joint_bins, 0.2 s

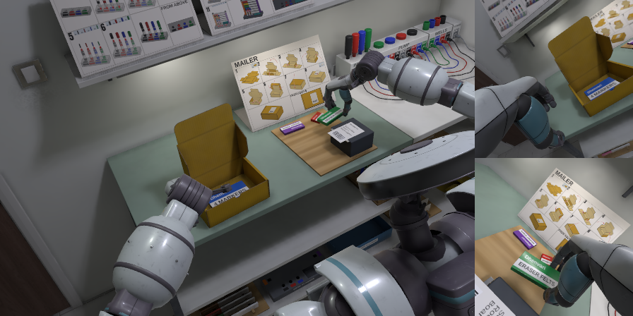R joints 119 57 -77 84 78 -60 13, 906 -390 893, 1 0 -100, 97 25 1, 46, tips 21 19 153, 30 85 155, 6 86 154. L joints 139 86 -87 135 64 -73 56, 622 361 996, 16 1 -99, -98 -5 -16, 59, tips 22 -18 153, 30 -98 155, 6 -98 155. Torso joints 283. Base. Camera -228 524 1879, 71 -29 -64, -46 -88 -11

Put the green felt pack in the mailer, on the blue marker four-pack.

136 128 127 137 127 118 139 68 128 128 128 128 128 128 128 128 128 128 128 128 128 128 127 128 128 128 128 128 128 128 128 128 128 128 127 128 128 128
